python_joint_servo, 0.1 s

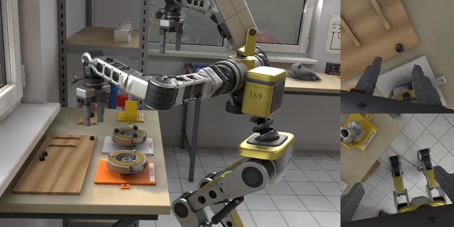R joints 137 2 -95 77 -44 98 -104, 337 61 284, 0 0 -100, 0 -100 0, 110. L joints 37 91 -26 99 93 -100 5, 349 496 75, 0 -1 -100, -6 -100 1, 48. Torso joints 240. Base. Camera -496 1370 502, 50 -81 -31, -84 -54 7
right.servo_j([2.387, 0.031, -1.651, 1.338, -0.764, 1.707, -1.811])
right.gripper.move(0.110)
left.servo_j([0.646, 1.588, -0.461, 1.727, 1.621, -1.754, 0.090])
left.gripper.move(0.048)
torso.move(0.240)
base.move(0.000, 0.000, 0.000)

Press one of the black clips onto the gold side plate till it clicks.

right.servo_j([2.386, 0.031, -1.652, 1.337, -0.763, 1.708, -1.812])
left.servo_j([0.627, 1.562, -0.478, 1.725, 1.592, -1.717, 0.113])
